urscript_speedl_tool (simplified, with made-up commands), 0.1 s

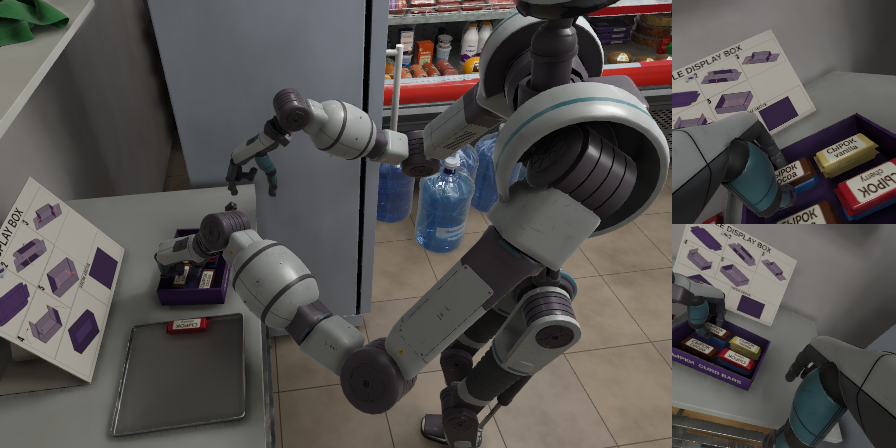R -230 808 1103, 0 99 -10, -100 1 7, 56, tips 22 6 153, 21 110 155, 9 54 93. L -389 904 875, -15 97 17, 99 14 3, 12, tips 22 -36 153, 23 -83 154, 9 -54 84. Base. Camera 948, 0 65 76, 100 1 0

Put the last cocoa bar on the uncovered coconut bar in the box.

right: speedl(in_tool([0.000, 0.000, 0.000, 0.00, 0.00, 0.00]), a=5)
right: rq_move(136)
right: set_thumb([0.000, 0.000, 0.000])
right: set_index([0.000, 0.000, 0.000])
right: set_middle([0.000, 0.000, 0.000])
left: speedl(in_tool([0.000, 0.000, 0.000, -0.02, -0.04, 0.00]), a=5)
left: rq_move(229)
left: set_thumb([0.000, 0.015, 0.000])
left: set_index([0.000, -0.017, 0.001])
left: set_middle([0.000, 0.000, 0.000])
set_base([0.000, 0.000, 0.00])
